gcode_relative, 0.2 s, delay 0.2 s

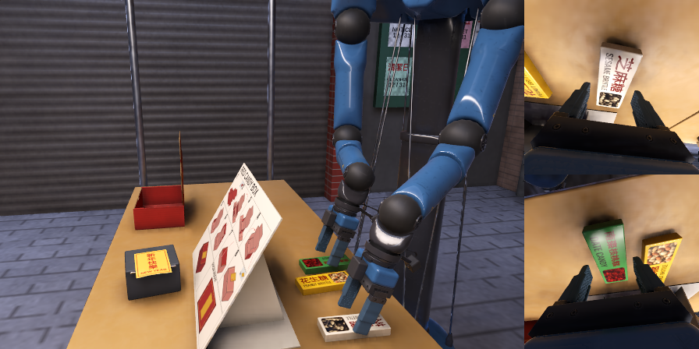R 455 -52 38, 27 -21 -94, 60 80 0, 74. L 648 123 38, 25 -23 -94, 66 75 0, 74. Base. Camera 1271 405 502, -74 -62 -26, -64 77 1

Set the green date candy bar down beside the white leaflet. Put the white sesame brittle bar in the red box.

T1 G91 G1 X0.4 Y-0.2 Z-3.4
T2 G91 G1 X-0.4 Y-0.3 Z-3.2
